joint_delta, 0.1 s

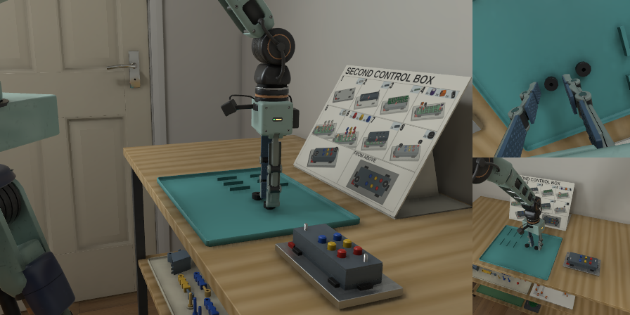R joints -25 50 4 92 -6 38 6, 507 254 40, 0 0 -100, -44 90 0, 42. Torso joints 398. Base. Camera 708 -655 338, -28 93 -24, 96 29 0

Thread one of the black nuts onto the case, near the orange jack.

R499506499500499493501500 B500500500
